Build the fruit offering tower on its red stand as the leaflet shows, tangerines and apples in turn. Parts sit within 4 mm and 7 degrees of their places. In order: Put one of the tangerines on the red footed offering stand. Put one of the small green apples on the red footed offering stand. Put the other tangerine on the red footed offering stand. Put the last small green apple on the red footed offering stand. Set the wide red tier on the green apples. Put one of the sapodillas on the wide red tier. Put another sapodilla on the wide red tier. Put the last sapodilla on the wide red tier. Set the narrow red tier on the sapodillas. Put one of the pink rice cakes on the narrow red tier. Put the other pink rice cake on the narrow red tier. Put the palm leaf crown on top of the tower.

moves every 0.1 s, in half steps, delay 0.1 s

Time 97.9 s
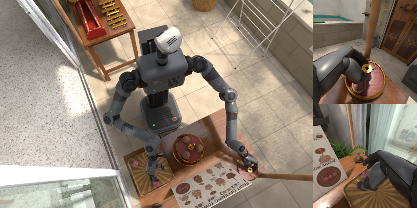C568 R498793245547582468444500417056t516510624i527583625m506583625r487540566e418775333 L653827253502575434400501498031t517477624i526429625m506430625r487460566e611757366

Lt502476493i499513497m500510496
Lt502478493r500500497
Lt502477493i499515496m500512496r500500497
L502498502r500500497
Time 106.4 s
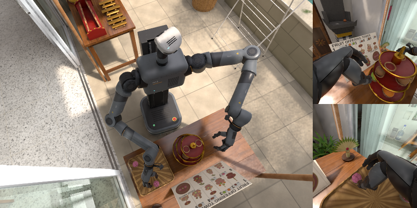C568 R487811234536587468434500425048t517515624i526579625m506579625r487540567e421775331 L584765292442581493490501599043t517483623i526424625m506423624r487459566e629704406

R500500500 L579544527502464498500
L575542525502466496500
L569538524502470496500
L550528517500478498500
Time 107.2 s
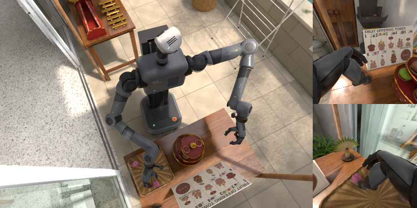C568 R487811234536588468433500425048t517514624i526579625m506579625r487540567e421775331 L609779299450583473453500588043t517483623i526424625m506423624r487459566e628706418

hold
R500500500 L500500500
hold
hold
R509520491
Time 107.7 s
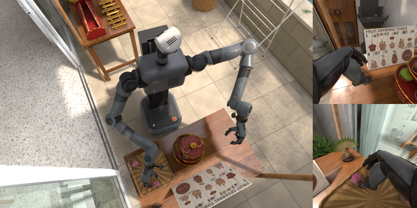C568 R487811234536588468433500425048t517514624i526579625m506579625r487540567e421775331 L610780299451583473452500588043t517483623i526424625m506423624r487459566e628706418

R517542484
R519550484
R517546486t500503500i500497500m500497500
R513540489t500508500i499492500m500492500
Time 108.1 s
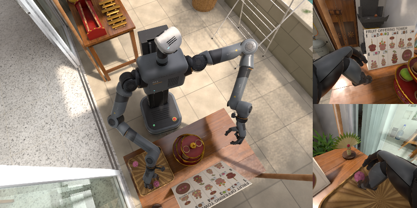C568 R490818231536588468433500425048t517514624i526579625m506579625r487540567e426777330 L610780299451583473452500588043t517483623i526424625m506423624r487459566e628706418

R507532493t500501500i500498500m500498500e512502495
R502518496t500505500i500498500m500498500r500500499
R500506500t500508499i500497499m500497499r500500497
hold
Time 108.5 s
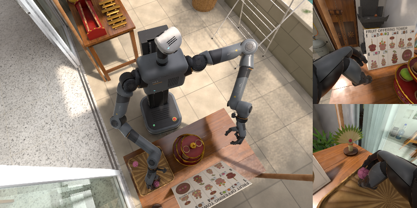C568 R491825229536588468433500425040t517518624i526575625m506575625r487540567e429778329 L610780299451583473452500588043t517483623i526424625m506423624r487459566e628706418

Rr500500497
Rt501506499i500496500m500497499r500500497
Rr500500497
R500494500r500500497
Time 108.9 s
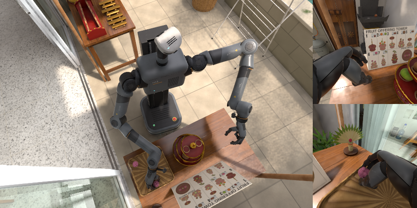C568 R492825229536588468433500425034t516522623i526573624m506572624r487541563e429778329 L610780299451583473452500588043t517483623i526424625m506423624r487459566e628706418

R502474502m500497500r500500497
R507448507500498500500
R518430524500490500500
R532420541500484500500t501506499i500496499m500497499r500501499e476486496
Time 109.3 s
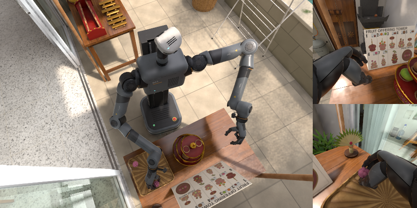C568 R492820230536588468434500425032t517523623i526572625m506572624r487541559e428777329 L610780299451583473452500588043t517483623i526424625m506423624r487459566e628706418

R539416549500482500500e479484494
R541416550500480500500e487484493
R543418550502480500500r500501499e491484491
R543418550502480500500
